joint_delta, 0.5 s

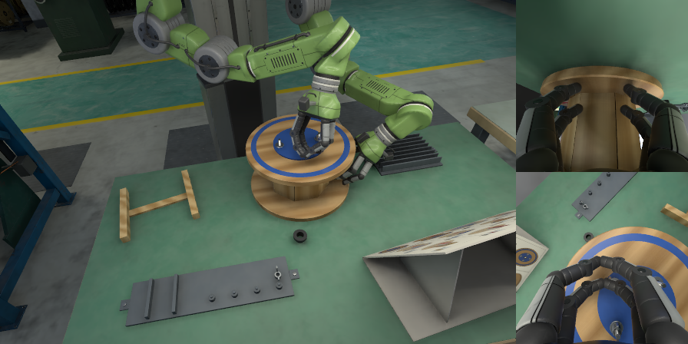R joints -42 -21 76 54 94 148 -55, 423 -23 199, 20 -38 -91, -88 -47 0, 0, tips 19 -7 143, 18 3 143, -18 7 142, -18 -2 142. L joints 12 -6 29 63 161 143 -85, 386 116 44, -27 -64 -72, 92 -39 -1, 60, tips 19 38 146, 18 -38 147, -18 -38 147, -18 38 147. Torso joints 805. Base. Camera 887 -326 660, -68 25 -68, 42 90 -9

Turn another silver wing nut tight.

R468375557568472534500504t500494501i500505502m500506503r500493504 L502503493496506488503499t501500500i500500500 B500500500
